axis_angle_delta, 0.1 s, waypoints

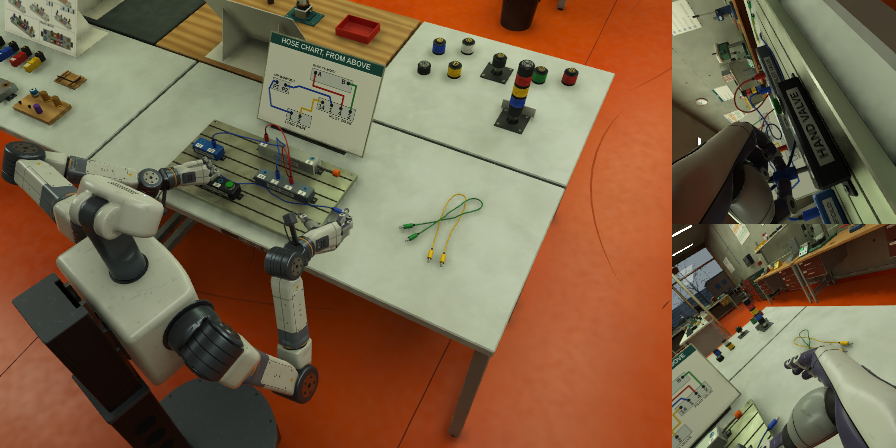R 519 -83 235, 58 72 -38, 76 -65 -6, 96, tips 15 -12 123, 21 106 124, 4 106 125, -13 107 122, -28 104 102. L 491 420 83, 76 52 -40, -57 82 -1, 1, tips 16 -35 106, 18 -57 108, 6 -45 63, -10 -43 56, -22 -42 51. Base. Camera -107 -803 1400, 42 46 -78, 70 -71 -4

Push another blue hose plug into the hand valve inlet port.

right position: 0.1 0.1 0.0; rotation: -0.80 0.60 -0.04 0.1
left position: 0.1 0.1 1.3; rotation: -0.16 0.99 0.01 0.4; gripper: 0.0; thumb: 0.4 -1.8 -1.1; index: 0.4 1.8 -1.2; middle: 0.0 0.0 0.0; ring: 0.0 0.0 0.0; little: 0.1 0.1 0.1
base: 0.0 0.0 0.0
